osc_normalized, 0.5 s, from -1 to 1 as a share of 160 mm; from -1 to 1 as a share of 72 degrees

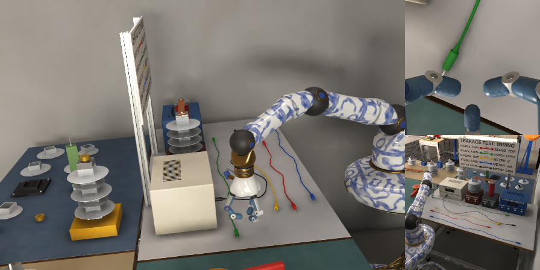R 573 359 57, 0 -1 -100, -98 -19 0, 27, tips 0 -22 132, 18 11 132, -18 10 132. Base. Camera 483 1590 787, 15 -93 -34, -99 -13 -9

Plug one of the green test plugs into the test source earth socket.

[0.141, -0.002, -0.138, 0.019, -0.090, 0.001, 0.62, 0.000, 0.000, 0.000, 0.000, 0.000, 0.000, 0.000, 0.000, 0.000, 0.000, 0.000, 0.000]
